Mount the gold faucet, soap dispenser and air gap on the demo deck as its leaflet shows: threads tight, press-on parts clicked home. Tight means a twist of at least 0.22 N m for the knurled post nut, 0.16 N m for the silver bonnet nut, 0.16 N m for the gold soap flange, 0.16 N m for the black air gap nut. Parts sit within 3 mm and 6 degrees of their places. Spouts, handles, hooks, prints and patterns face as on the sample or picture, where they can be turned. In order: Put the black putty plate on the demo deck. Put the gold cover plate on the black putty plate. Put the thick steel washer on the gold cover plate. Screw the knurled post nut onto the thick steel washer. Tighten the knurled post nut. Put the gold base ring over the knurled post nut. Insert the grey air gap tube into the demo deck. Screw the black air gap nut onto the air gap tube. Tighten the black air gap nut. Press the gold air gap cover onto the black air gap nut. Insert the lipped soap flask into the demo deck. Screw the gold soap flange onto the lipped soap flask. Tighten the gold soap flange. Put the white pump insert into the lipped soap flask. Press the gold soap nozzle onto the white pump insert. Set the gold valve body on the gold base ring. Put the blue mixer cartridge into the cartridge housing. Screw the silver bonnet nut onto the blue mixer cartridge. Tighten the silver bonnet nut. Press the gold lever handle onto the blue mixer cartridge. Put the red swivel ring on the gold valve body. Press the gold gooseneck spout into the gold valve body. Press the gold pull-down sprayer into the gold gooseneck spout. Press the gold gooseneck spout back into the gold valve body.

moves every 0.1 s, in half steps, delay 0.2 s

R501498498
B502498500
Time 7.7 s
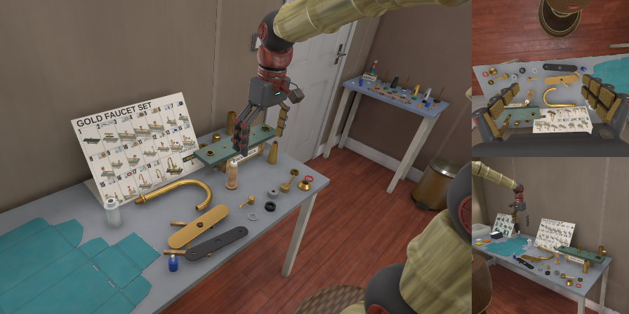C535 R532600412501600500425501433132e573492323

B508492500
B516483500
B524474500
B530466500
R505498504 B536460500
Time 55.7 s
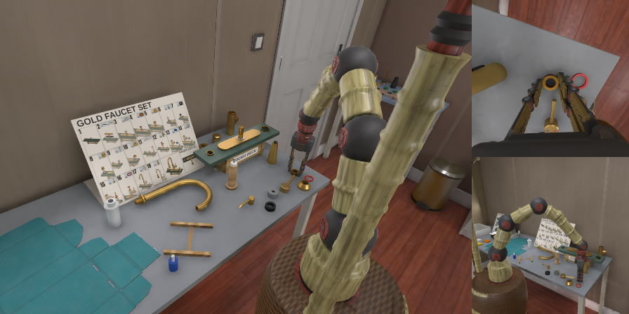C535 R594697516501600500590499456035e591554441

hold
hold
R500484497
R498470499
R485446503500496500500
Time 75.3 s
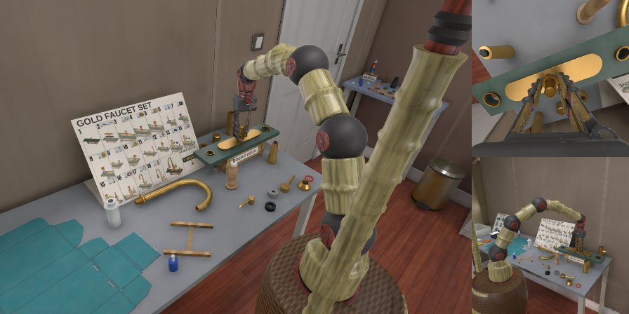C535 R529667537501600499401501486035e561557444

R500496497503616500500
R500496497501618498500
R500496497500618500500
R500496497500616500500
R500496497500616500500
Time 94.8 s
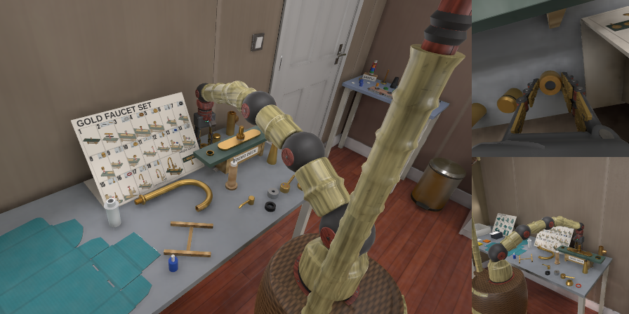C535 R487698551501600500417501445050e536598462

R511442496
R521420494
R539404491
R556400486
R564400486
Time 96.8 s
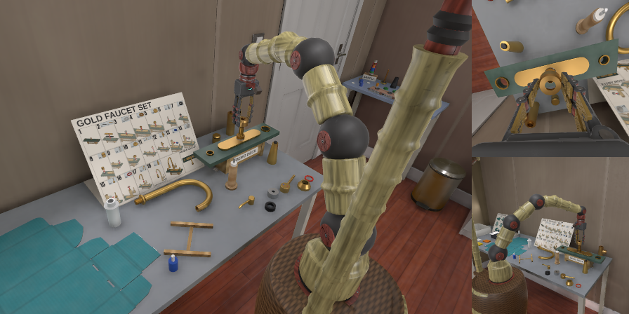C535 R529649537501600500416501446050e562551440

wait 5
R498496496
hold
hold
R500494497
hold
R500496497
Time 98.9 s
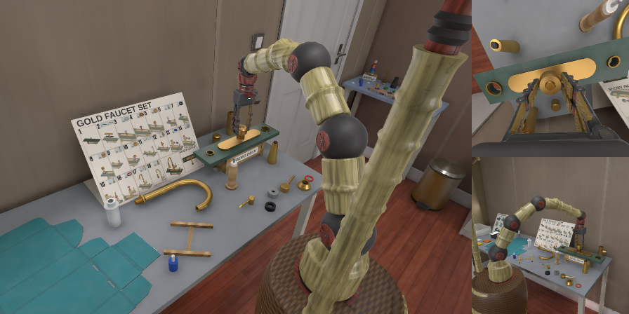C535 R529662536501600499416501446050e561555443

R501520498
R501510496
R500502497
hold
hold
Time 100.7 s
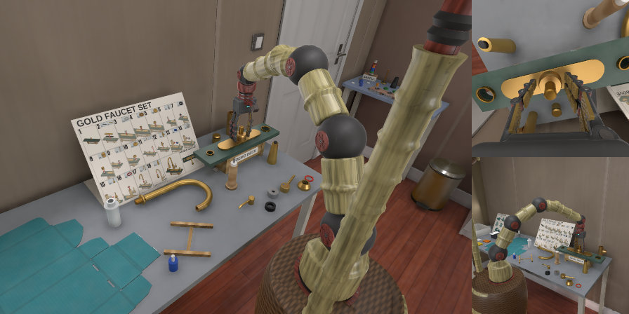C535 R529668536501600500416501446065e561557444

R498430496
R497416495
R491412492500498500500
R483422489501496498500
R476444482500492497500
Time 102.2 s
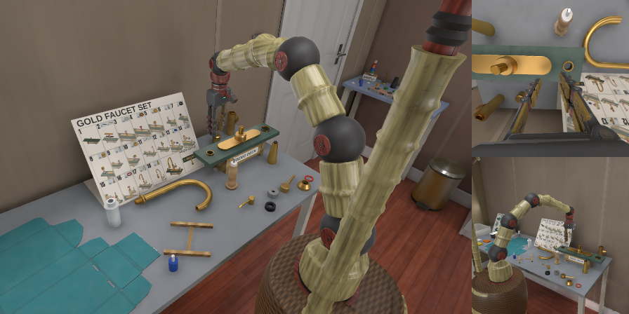C535 R500655518502600500434501424042e550550432

R494502492
hold
hold
hold
hold
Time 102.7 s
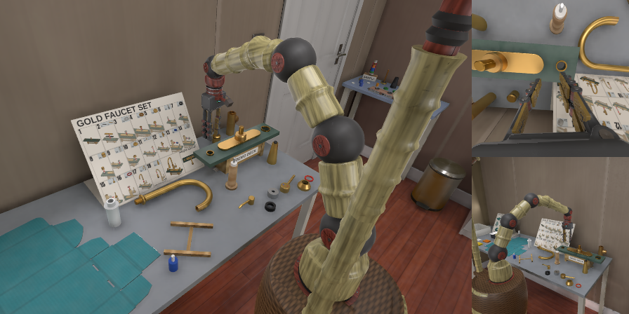C535 R497657516501600500436501423042e549550432

hold
R503498500
hold
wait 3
B500505500
B501514500
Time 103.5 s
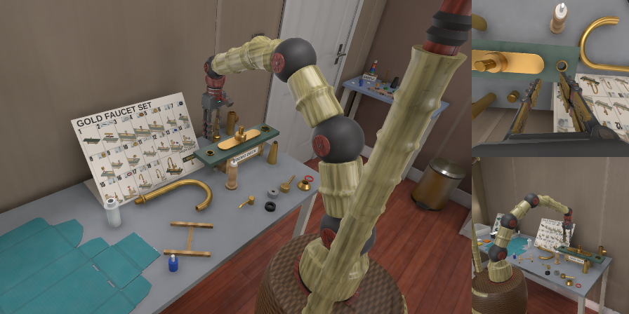C535 R497657517501600500436500423042e549550432

B502525500
B502535500
B502544500
B503553500
B504560501
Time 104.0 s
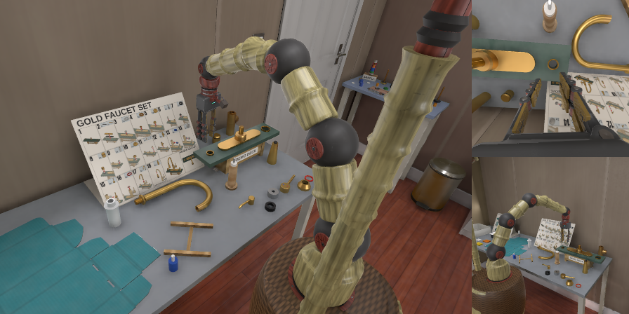C535 R487657508501600499436500423042e538550423

B504565501
B504569501
B504572500
B504573500
B504573501
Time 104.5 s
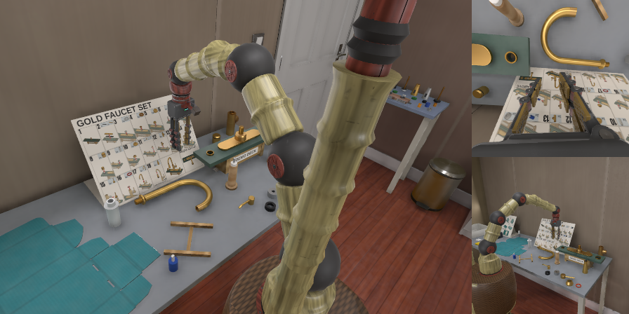C535 R460657487501600500436500423042e512550403

B504570501
B504566500
B504560500
B503554501
B503546501
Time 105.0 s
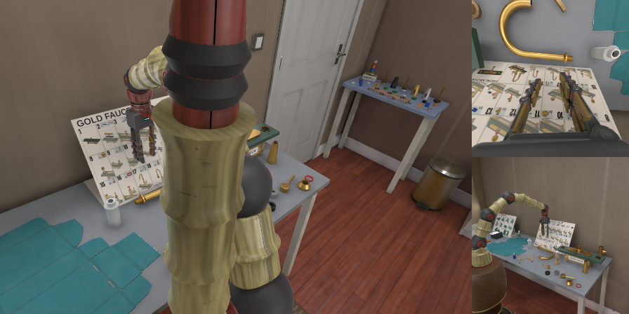C535 R435657467501600500436501423042e485550381

B502537500
B502527500
B501516500
hold
hold
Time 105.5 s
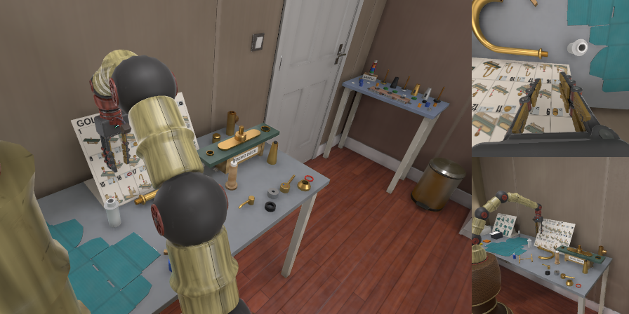C535 R419657455501600500436501423042e471550370

hold
hold
hold
hold
hold
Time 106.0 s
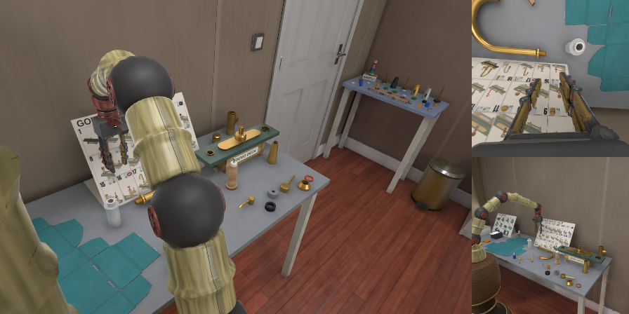C535 R419657455501600500436500423042e471550370

hold
R492498491500498500500
R480500483500494500500
R456502469500486500500
R438506456500482500500
R419508444500476500500
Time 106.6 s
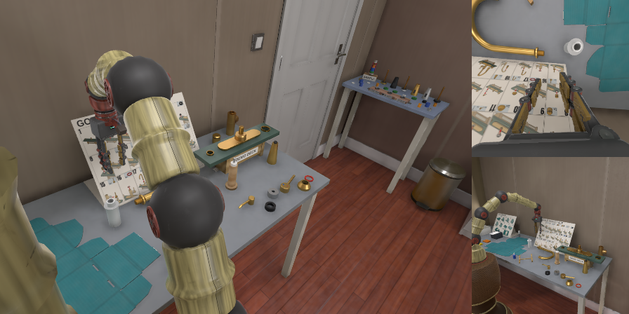C535 R415658452501600500440500420042e469551369

R412510437500474500500
R407508436502472501500
R407508436500474503500
R407508436499474502500
R409510437499472502500
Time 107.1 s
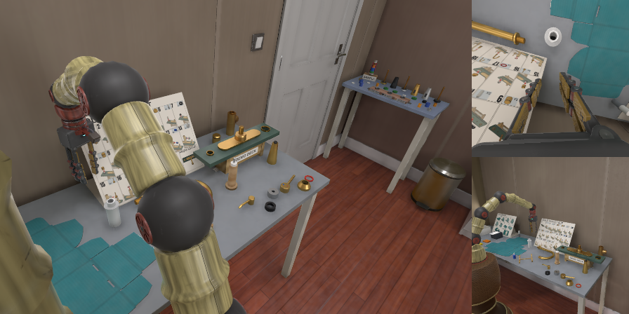C535 R394660439502600500457501410042e458553364

R409512437499472502500
R409510437499474502500
R409510437500474503500
R409510437500472503500
R409510437499472502500
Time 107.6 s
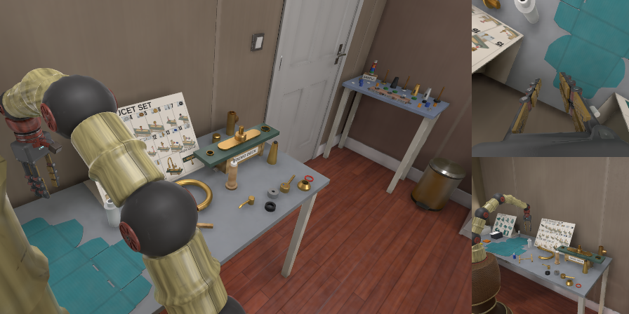C535 R370664423502600500479500402042e445559359

R409508437499474502500
R409508437499474502500
R410508439500472503500
R414510441500474503500
R420510446500476503500
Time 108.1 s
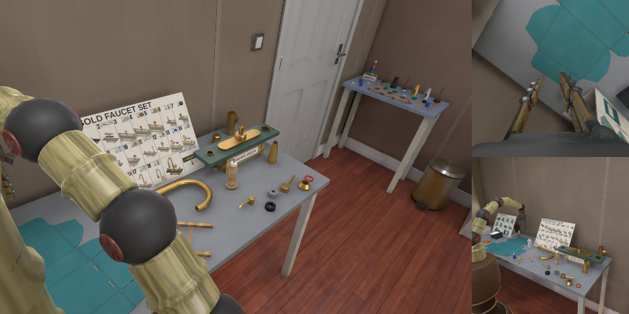C535 R345667408502600500503500400042e430570354

R433512455499480502500
R448512465499484502500
R468508479500490503500
R482504487500494503500
R494498495
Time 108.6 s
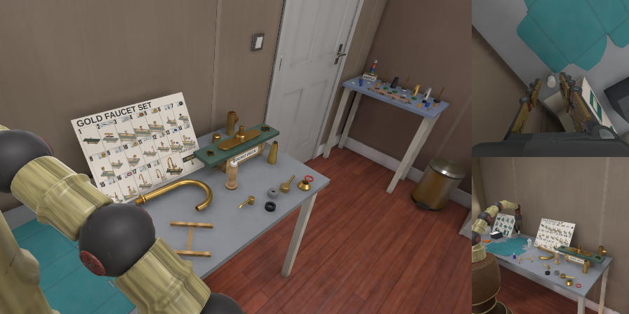C535 R326672396501600500522500403042e420582350

hold
hold
hold
hold
hold
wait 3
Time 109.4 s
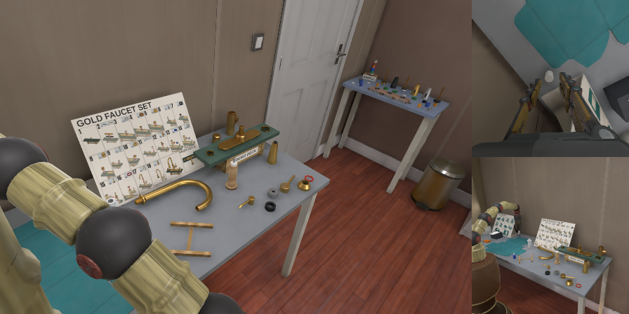C535 R325672395501600500523500403042e419583350

R504496501
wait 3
R504502501
R503512503500498500500
R502528504
R502538504
R503538503
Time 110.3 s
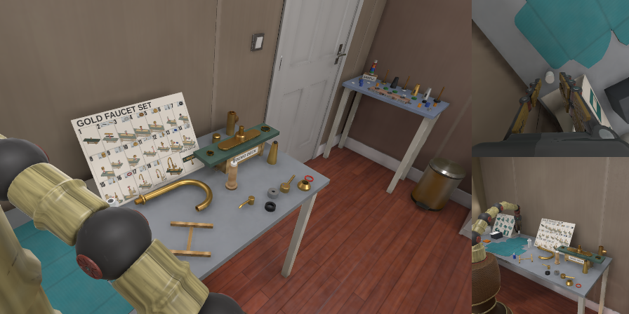C535 R325676396501600500524500403042e418585351

R504532501500500500475
R503522500
R503514500
hold
hold
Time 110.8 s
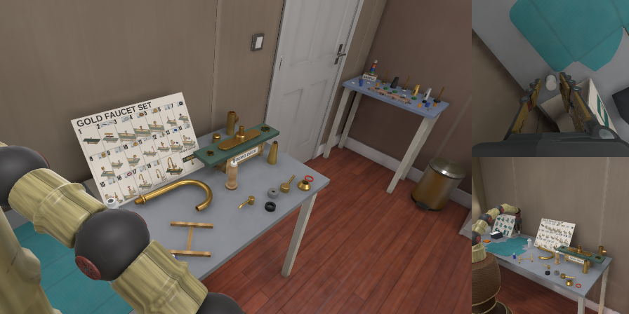C535 R324684397501600500524500403038e417589352

hold
R504496498502500501486
hold
hold
hold
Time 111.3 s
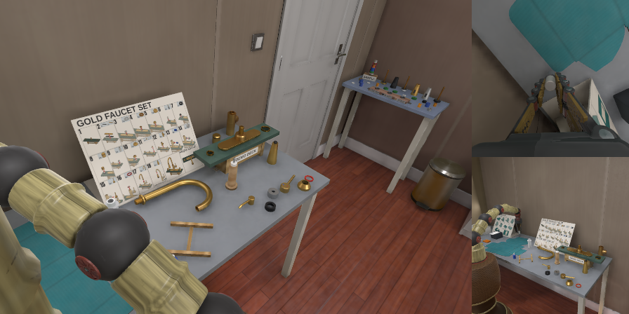C535 R325684396501600501524500403022e417588351

hold
hold
hold
hold
R506486499
R506472499
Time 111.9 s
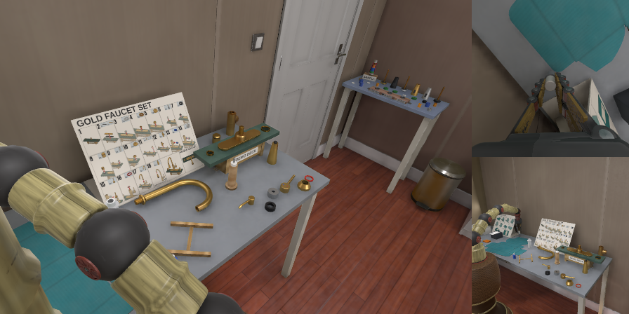C535 R325684396501600501524500403021e417588351

R514454502
R530444504500496500500
R556438510498490499500
R577436514498486499500
R587434517500484500500
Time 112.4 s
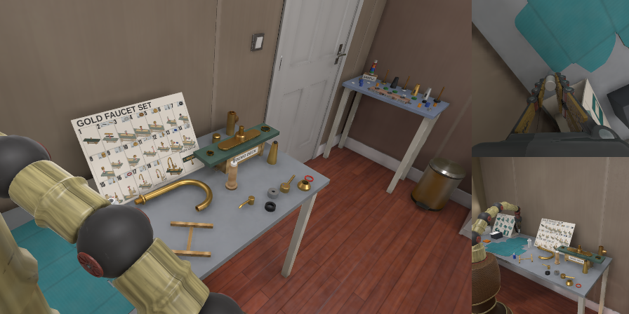C535 R332672398501600500528500404021e422578351

R587430517500484500500
R587430517498484499500
R587432517500482497500
R584436518500482497500
R578438515501486498500
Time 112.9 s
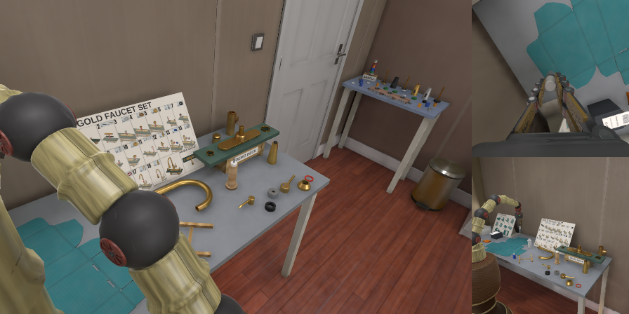C535 R352657402500600500541500409021e439558349

R565448512500488500500
R550460508498490499500
R533474507500494497500
R522484505500496497500
R512490502
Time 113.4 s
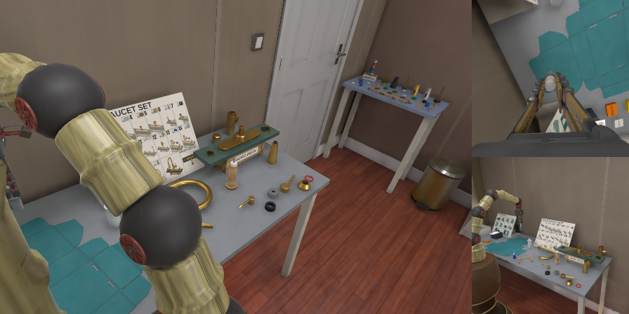C535 R367646405501600500550500413021e451547347

hold
hold
hold
R503496500 B500498500
B500494500
B500486500
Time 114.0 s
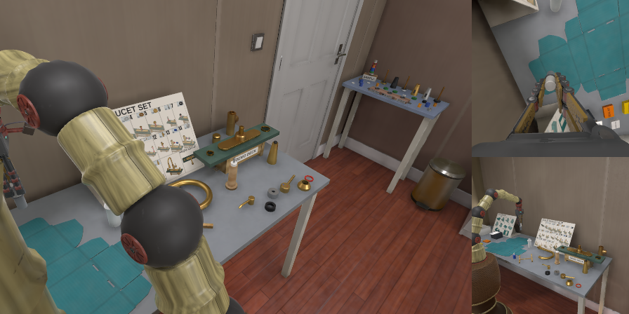C535 R367645405501600500551500414021e451547347

B499478500
B499470500
B499463500
B499456500
B498450500
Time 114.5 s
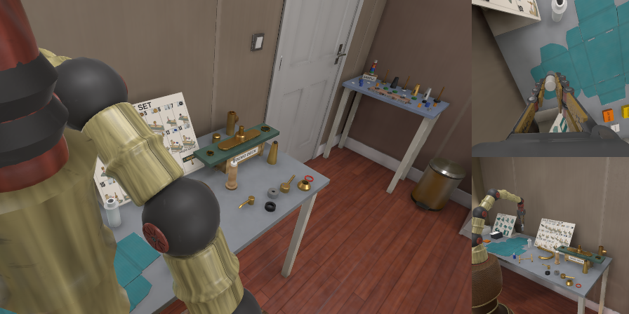C535 R377645413501600500551500414021e461547355

B498444500
B498439499
B498434499
B498430500
B498427500
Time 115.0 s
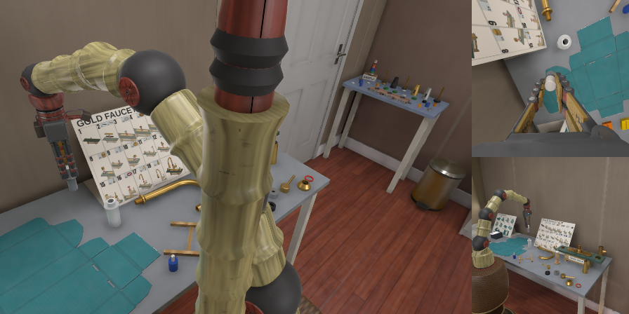C535 R402645434501600500551500414021e483547374

B498425500
B498424499
B498423499
B497423499
B497424500
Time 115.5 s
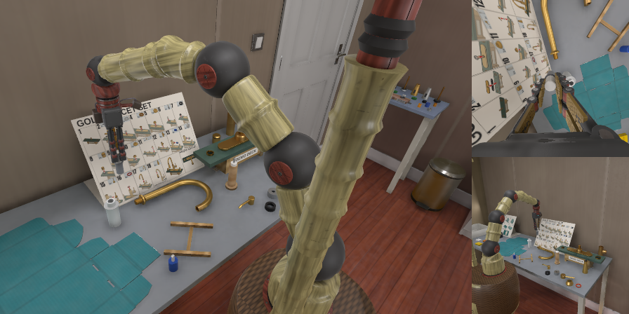C535 R431645459501600500550500414021e512547398

B498426500
B498429500
B498432500
B498436500
B498441500
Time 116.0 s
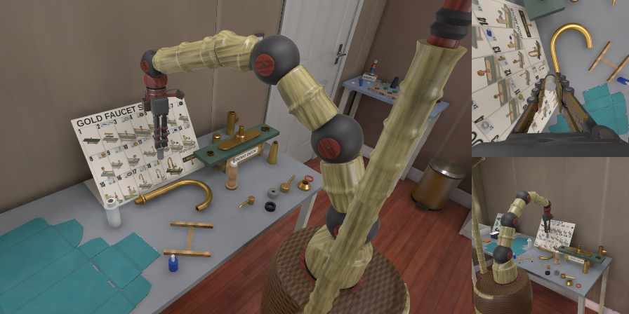C535 R459645483501600500550500414021e540547422

B498447499
B499453499
B499459500
B499466500
B499473500
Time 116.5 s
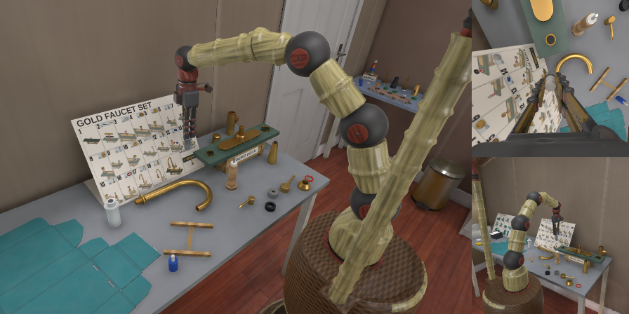C535 R478645499501600500550500414021e561547439

B500481500
B500489500
hold
hold
hold
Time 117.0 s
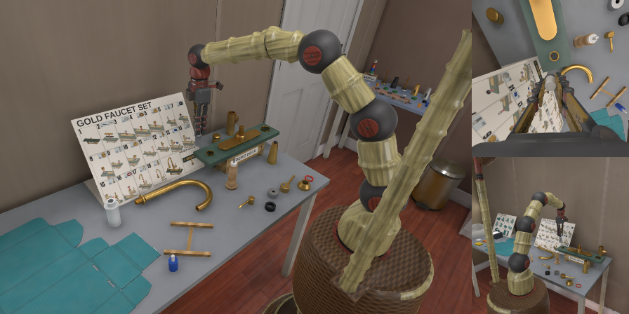C535 R484645504501600500550500414021e567547445

hold
hold
hold
hold
hold
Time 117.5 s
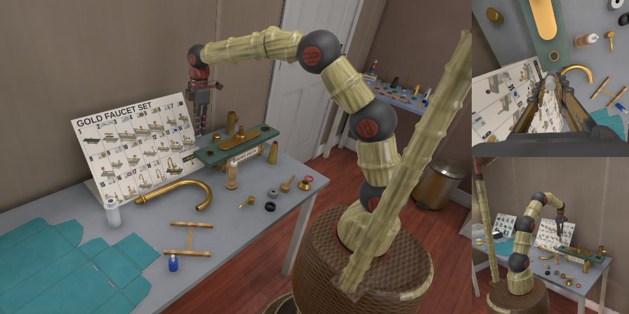C535 R484645503501600500550500414021e567547445

R513498500500498500500
R526502503500496500500
R545504509500492500500
R556508510500490500500
R554514511500490500500
R543522507500492500500
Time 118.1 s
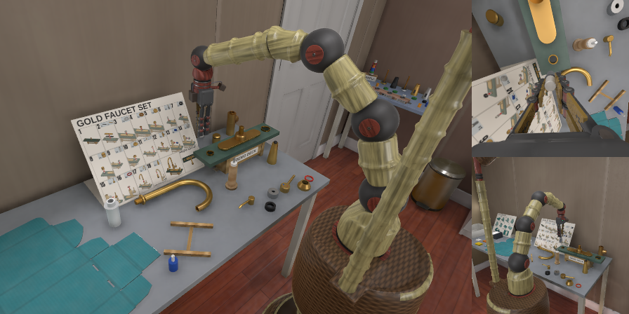C535 R491647505501600500555500416021e572544444

R526522506500494500500
R514516502502496501500
hold
R504500498
R503496500
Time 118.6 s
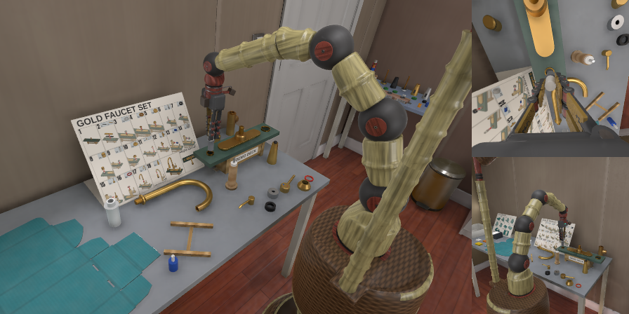C535 R497652506500600501559500419021e575543444

hold
hold
hold
hold
R502504501
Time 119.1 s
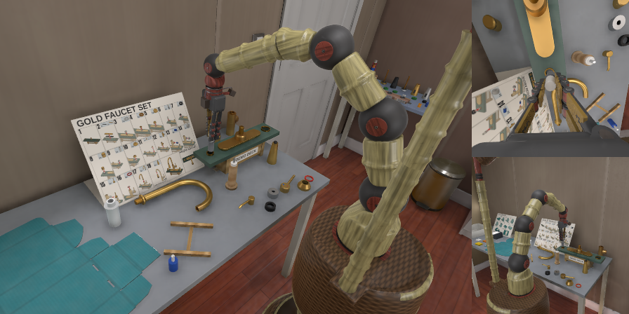C535 R497652506500600501558500419021e575543444

R501512506
R501516506
R500516503502500501500
R502526501
R503538500
R503544500
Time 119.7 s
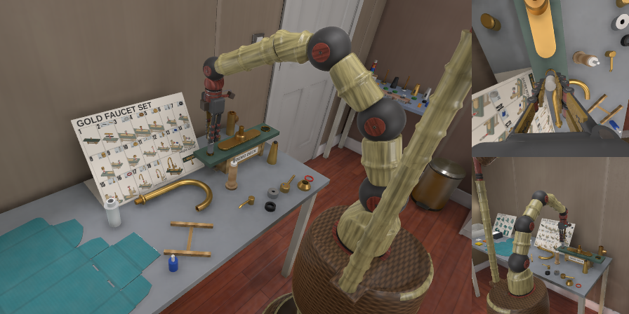C535 R496656506500600501559501419021e573545446

R503540500
R503528500
R503514500
hold
R503498500
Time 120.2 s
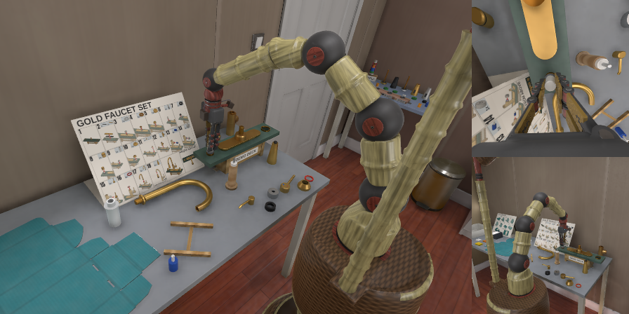C535 R497666506500600501559501419021e571548447

hold
hold
R503498500500500500516
hold
hold
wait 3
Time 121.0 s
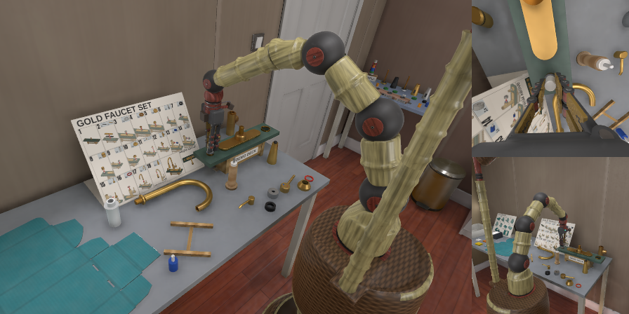C535 R497667506500600501559501419029e571548448

hold
hold
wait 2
R503484500
R503470500500500500519
R506446499
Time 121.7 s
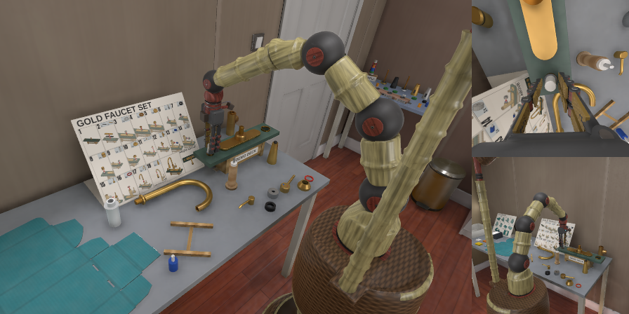C535 R497666506500600501559501419038e571548447

R508432496
R522428489
R539440481
R567466470498498499500
R584490461
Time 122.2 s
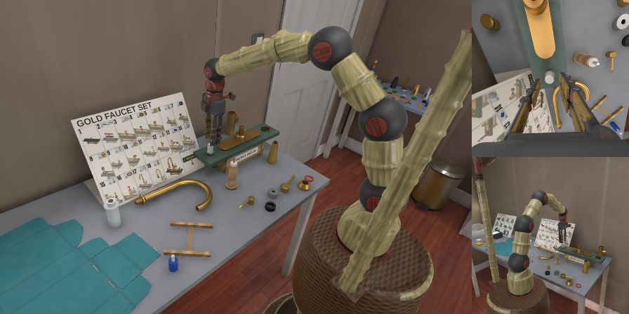C535 R500652504500600502559501419053e577541443

R600512455498498499500
R602520455
R602526452
R598528451
R592538446500498500500
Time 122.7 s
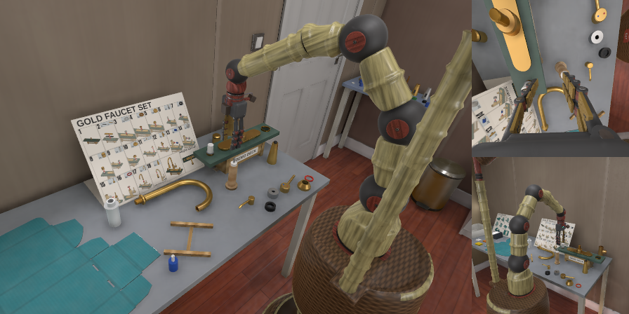C535 R524654493500600501560501420057e594532432

R584552442498496499500
R574562439498494499500
R567566438498494499500
R565566434498494499500
R565566434500492497500
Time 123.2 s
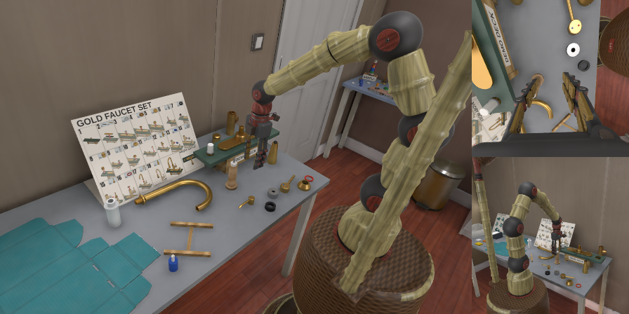C535 R543668478500600501563501422057e604530424

R562564437498492499500
R557560441500492500500
R548550451500494500500
R539540462498494499500
R526526475
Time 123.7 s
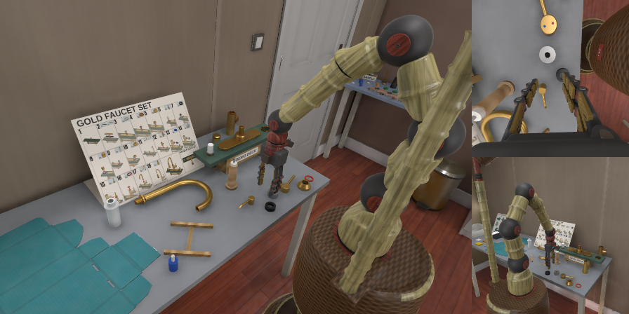C535 R558685462501600501568500426057e606532421

R518518484
R508506494
hold
hold
hold
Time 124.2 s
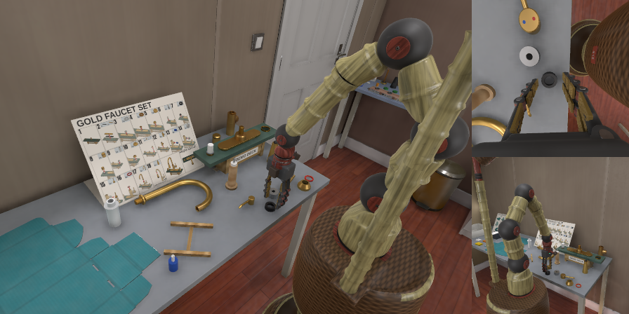C535 R561689458501600500569499427057e606532421

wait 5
R501498498
hold
hold
R502498501
hold
hold
R498504499
